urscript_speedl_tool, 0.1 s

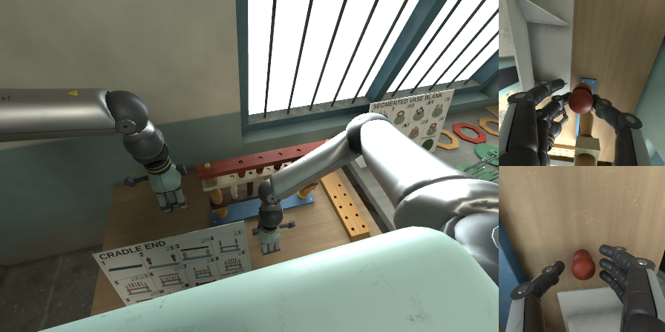R 68 792 195, 2 100 -7, 24 -7 -97, 54, tips 0 -36 145, 23 35 147, 0 35 147, -23 35 147. L -219 537 262, 2 100 -7, -24 7 97, 22, tips 0 20 145, 23 -35 146, 0 -20 149, -23 -35 146. Base. Head -14 55. Camera 1548, 0 82 57, 100 0 0

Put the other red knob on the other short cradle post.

speedl(in_tool([0.000, 0.000, 0.000, 0.00, 0.00, 0.00]), a=5) # right
rq_move(146) # right
set_thumb([0.000, 0.000, 0.000]) # right
set_index([0.000, 0.000, 0.000]) # right
set_middle([0.000, 0.000, 0.000]) # right
set_ring([0.000, 0.000, 0.000]) # right
speedl(in_tool([-0.084, -0.005, -0.219, 0.00, 0.00, 0.00]), a=5) # left
rq_move(239) # left
set_thumb([0.000, 0.000, 0.000]) # left
set_index([0.000, 0.000, 0.000]) # left
set_middle([0.000, 0.000, 0.000]) # left
set_ring([0.000, 0.000, 0.000]) # left
set_base([0.000, 0.000, 0.00])
set_head([0.00, 0.00])
